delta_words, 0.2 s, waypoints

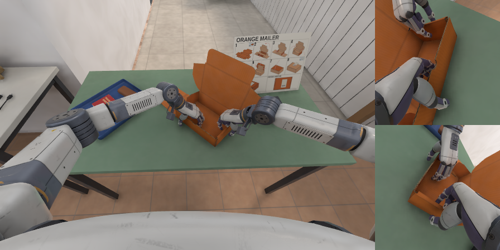R 171 565 372, 4 100 -3, -72 5 69, 20, tips 15 23 124, 15 71 125, 7 45 70, -10 41 61, -22 40 55. L 12 604 435, -6 100 1, -100 -6 -1, 75, tips 15 -2 124, 21 -92 125, 4 -92 125, -12 -93 122, -27 -92 108. Base. Head 0 55. Camera 1404, 0 81 58, 100 0 0

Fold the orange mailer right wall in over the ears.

R away 2 tipaway 0 open 2t500499500i500502500m500500502r500500502l500499501 L left 5 down 13 tipnear 1 tipleft 2 open 1t500500500i500500500m499499502r500500500l500500500 B500500500
